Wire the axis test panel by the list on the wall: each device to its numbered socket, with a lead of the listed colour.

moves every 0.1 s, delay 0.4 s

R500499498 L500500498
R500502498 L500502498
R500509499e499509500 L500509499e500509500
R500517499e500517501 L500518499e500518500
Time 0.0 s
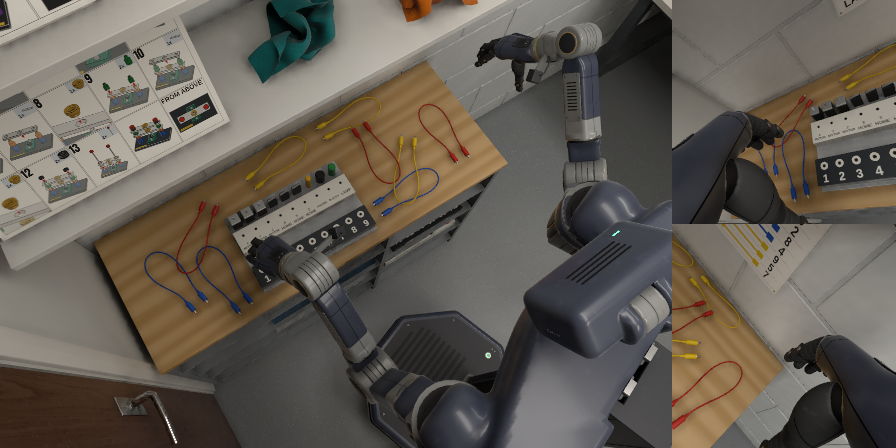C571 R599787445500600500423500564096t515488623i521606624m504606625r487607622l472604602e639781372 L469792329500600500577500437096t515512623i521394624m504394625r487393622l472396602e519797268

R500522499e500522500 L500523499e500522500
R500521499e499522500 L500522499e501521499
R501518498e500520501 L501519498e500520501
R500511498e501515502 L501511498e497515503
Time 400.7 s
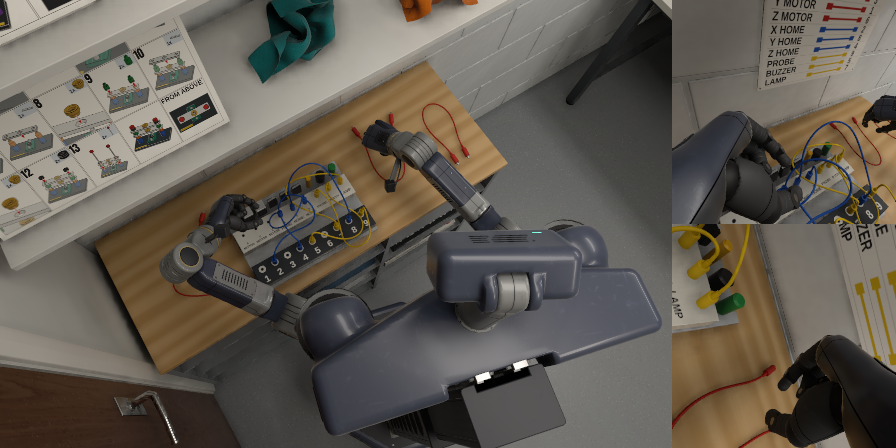C571 R529833421518591537410500543012t515528625i515566626m506543574r490540566l478540559e599810345 L453796358569569519527500404012t515472624i515434625m507457574r490460566l478461559e477811300

R513510527513486497500
R513511529513486498500
R514513531513486499500
R514514532513486500500
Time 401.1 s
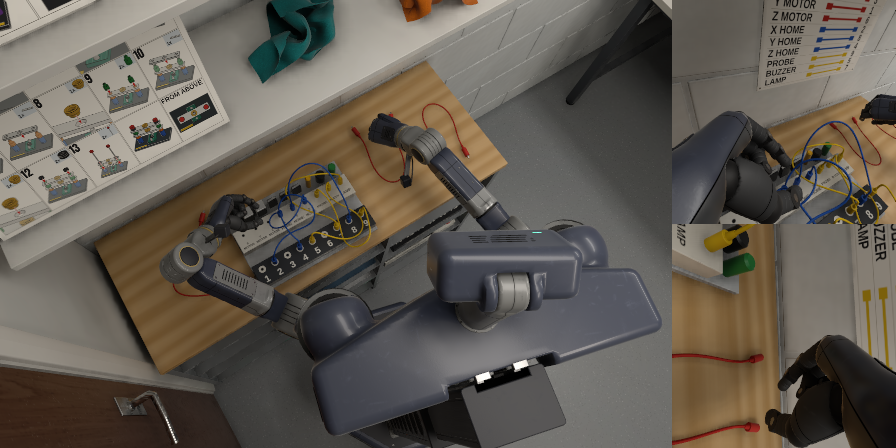C571 R534837433514581557403500524012t515528625i515566626m506543574r490540566l478540559e604809345 L453796358569569519527500404012t515472624i515434625m507457574r490460566l478461559e477811300

R512520524510489500500
R508525514507493500500
R503517505
hold
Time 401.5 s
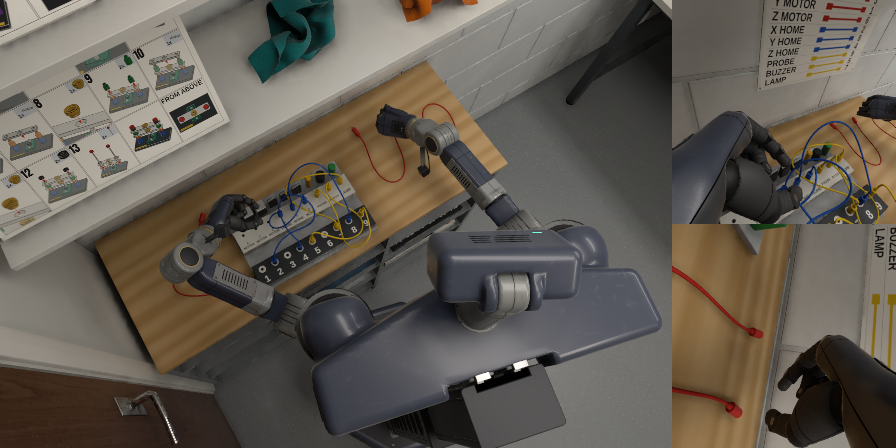C571 R539842446503569573400500503012t515528625i515566626m506543574r490540566l478540559e609807348 L453796358569569519527500404012t515472624i515434625m507457574r490460566l478461559e477811300

R500499498
hold
R501500499501500500500
R501507499
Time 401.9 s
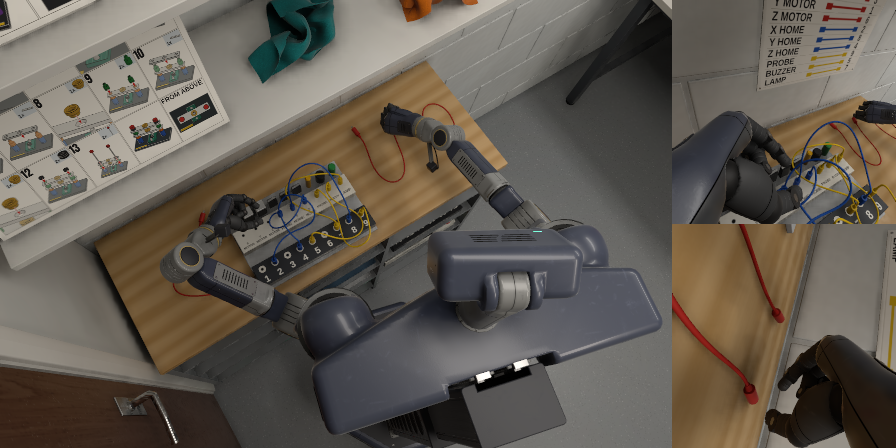C571 R541850453496562578400500495012t515528625i515566626m506543574r490540566l478540559e612804353 L453796358569569519527500404012t515472624i515434625m507457574r490460566l478461559e477811300

R501514499502499501500
R500516499
R500514499501499500500
R500510499501499500500
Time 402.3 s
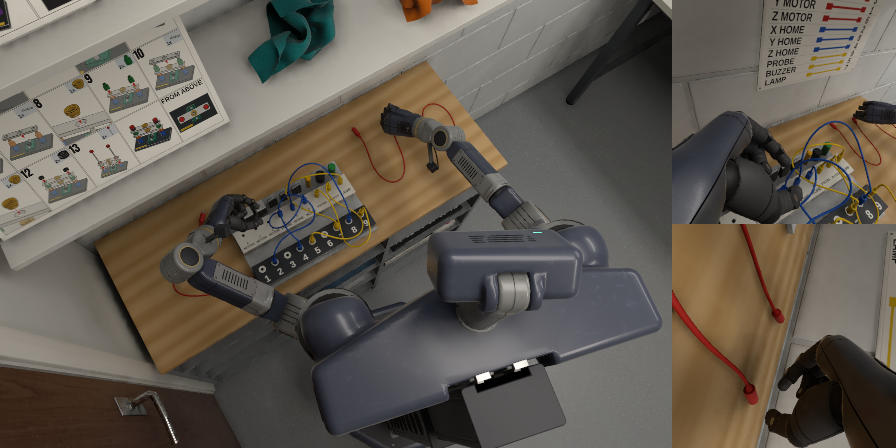C571 R541850453496562579400500495012t515528625i515566626m506543574r490540566l478540559e612804353 L453796358569569519527500404012t515472624i515434625m507457574r490460566l478461559e477811300

R501508499
hold
hold
hold
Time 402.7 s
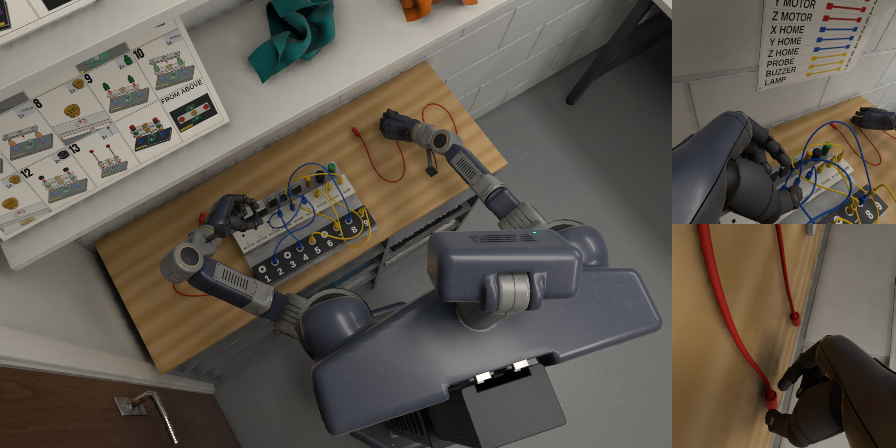C571 R541857453494560580400500493012t515528625i515566626m506543574r490540566l478540559e610805352 L453796358569569519527500404012t515472624i515434625m507457574r490460566l478461559e477811300

Rt501506500i501494500
hold
Ri501493500
Rt500505500i500493500
Rt500505500i501493500
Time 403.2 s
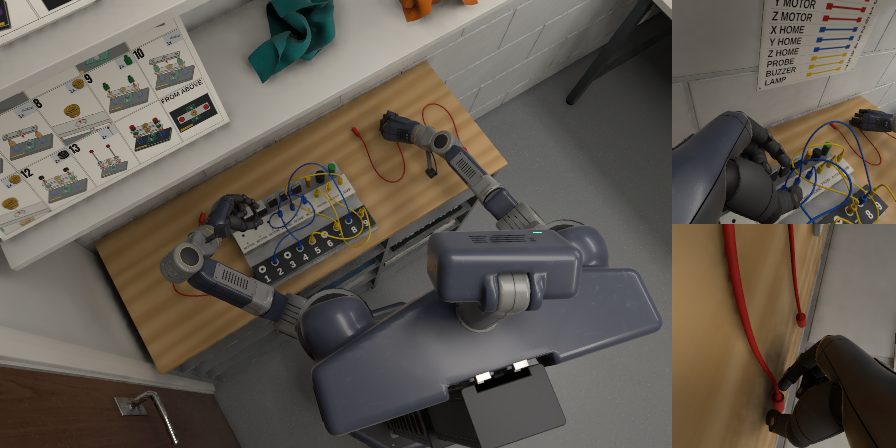C571 R541858453494560580400500493012t514528625i515566626m506543574r490540566l478540559e609805352 L453796358569569519527500404012t515472624i515434625m507457574r490460566l478461559e477811300

Rt500501499
Rt501507498i502491497m500500499r500500499
Rt502513495i503485494m501500497r500500497l501500498
Rt502518494i503481492
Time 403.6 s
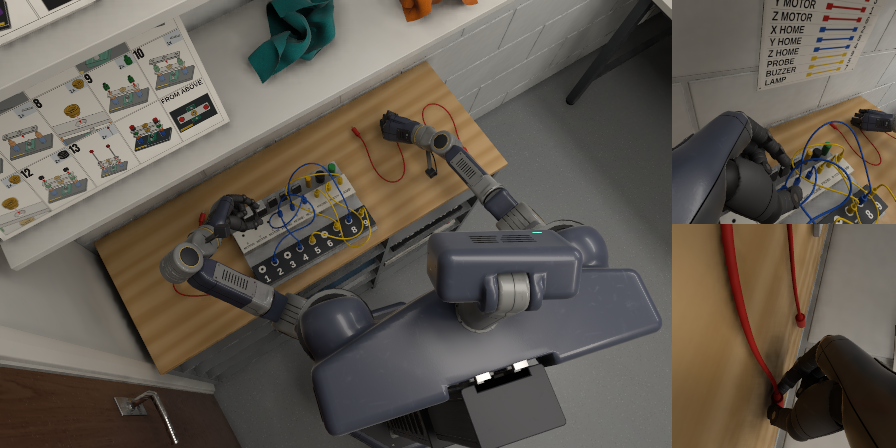C571 R541858453494560580400500493003t515534625i515560627m506544574r490540566l478540559e609805352 L453796358569569519527500404012t515472624i515434625m507457574r490460566l478461559e477811300

R501501499m500500497r500500497l501500497
Rt502518494i503481493m500500497r500500497
Rm500500497l501500498
Rm500500497r500500497l500500498
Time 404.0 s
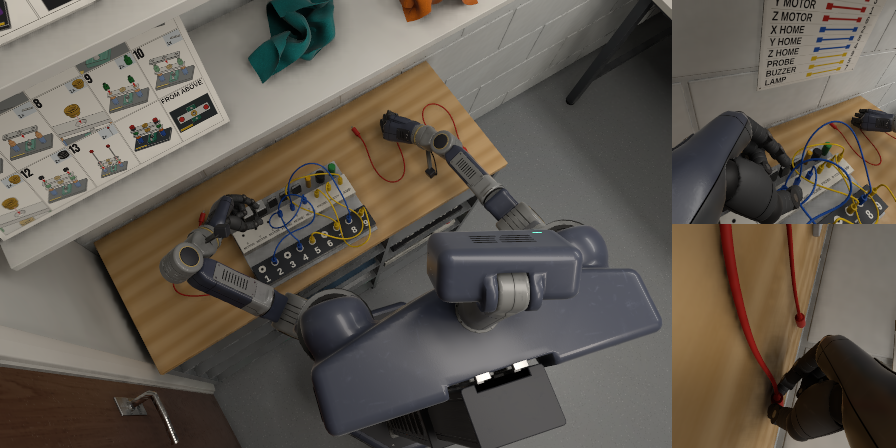C571 R541858453494560580400500493001t515535624i516559626m506544572r490540565l479540558e609805352 L453796358569569519527500404012t515472624i515434625m507457574r490460566l478461559e477811300

hold
Rm500500497r500501497l500500498
R501495497 L510499505e503502495
R501485495500501500500m500500497r500501497l500501498e511498499 L527499514500499501500e511505490
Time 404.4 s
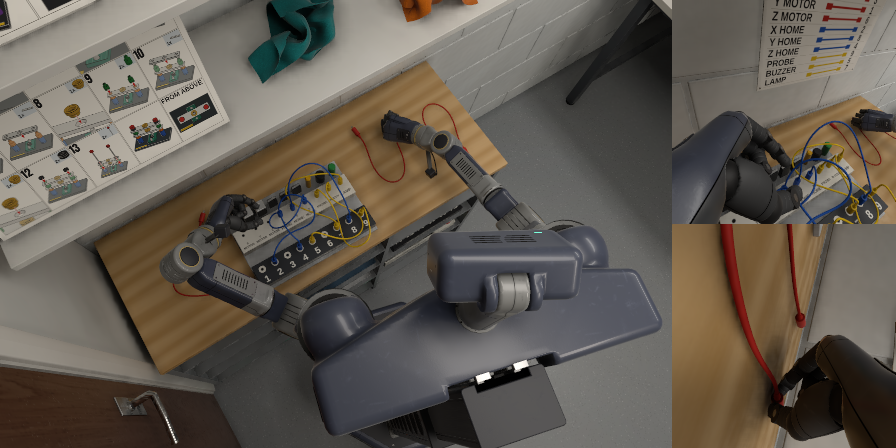C571 R541858453494560580400500493001t515535624i516558626m506544569r490540562l479540556e609805352 L453796358569569519527500404012t515472624i515434625m507457574r490460566l478461559e477811300

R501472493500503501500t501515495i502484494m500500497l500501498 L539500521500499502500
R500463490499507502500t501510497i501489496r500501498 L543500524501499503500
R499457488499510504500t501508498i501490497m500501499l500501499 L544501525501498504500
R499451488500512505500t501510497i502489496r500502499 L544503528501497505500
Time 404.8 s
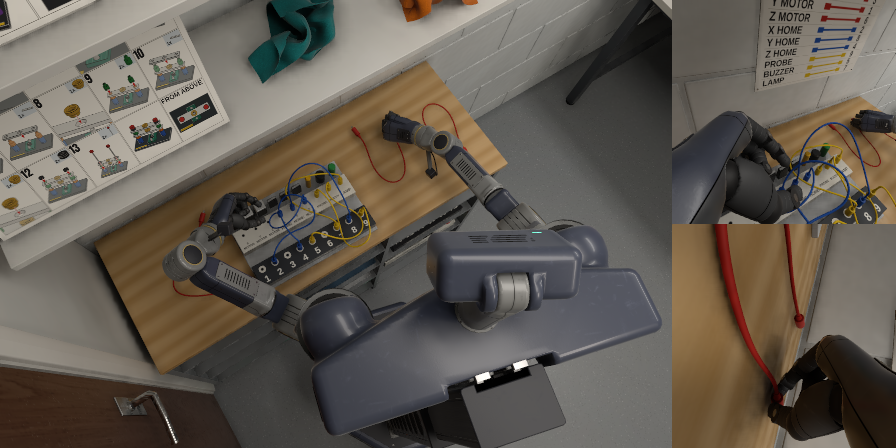C571 R541857452494560580400500493001t515535624i516558626m506544566r490541559l479540553e609805352 L456796360569570519527500404012t515472624i515434625m507457574r490460566l478461559e477812300

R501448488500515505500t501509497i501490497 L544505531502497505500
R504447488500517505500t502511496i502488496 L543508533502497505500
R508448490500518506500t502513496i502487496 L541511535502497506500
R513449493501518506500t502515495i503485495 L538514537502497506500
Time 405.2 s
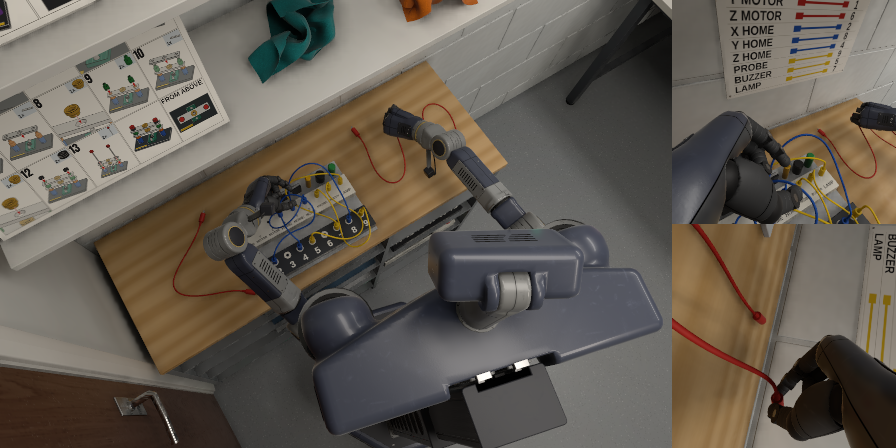C571 R541840448500560580400495504002t515535625i516559626m507545563r490542556l478541551e613807347 L474797371565573521529502404012t515472624i515434625m507457574r490460566l478461559e486814296

R516449495502518506500t502516495i503484494 L535517539501497506500
R519450497502518506500t502518494i503482493 L530520541501497506500
R521450498502518505500 L527524542502496506500
R520450498503517505500 L525526541502496506500
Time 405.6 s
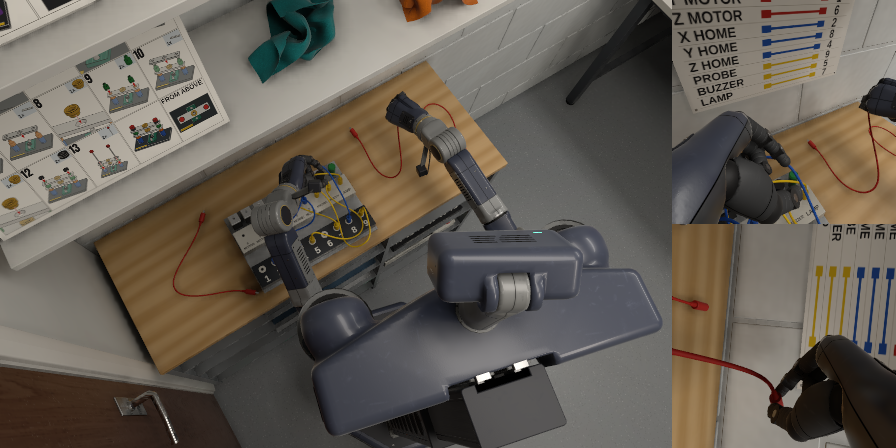C571 R544818443515561578405487528002t515535624i516558626m507545563r490543556l478541551e606812339 L492801386558578525532507406012t515472624i515434625m507457574r490460566l478461559e491815294

R517450498503516504500m500500499 L524529540501496506500
R512451499503514503500 L523533537501497506500
R506455499503511503500t502517494i503483493 L521538532501497506500
R502463499502508502500t502516495i503485494 L516545522501497505500
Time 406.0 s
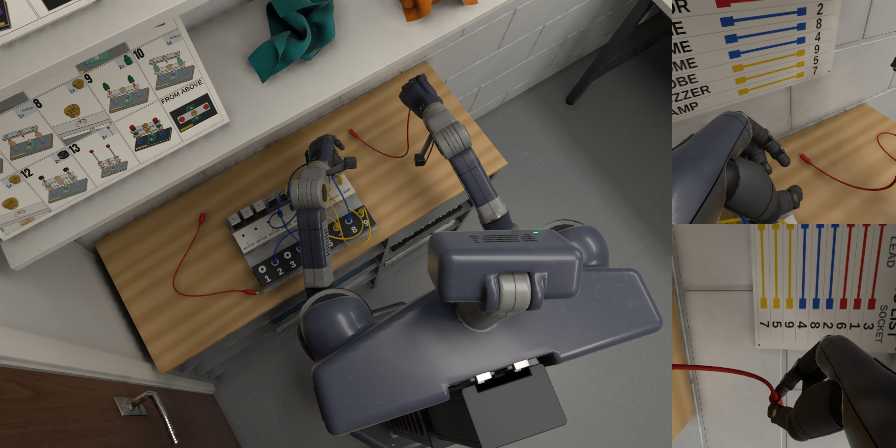C571 R553796442530561574417478552001t515535624i516558626m507545563r490543556l478541551e602811341 L505811404550582529535511407012t515472624i515434625m507457574r490460566l478461559e491815298

R500471499501505501500t501510497i502490497 L512548513501497504500
R500478499t501509497i501492497 L509545508501498503500
R500484498m500500501 L506536506
Ri501491497 L502520502501499501500
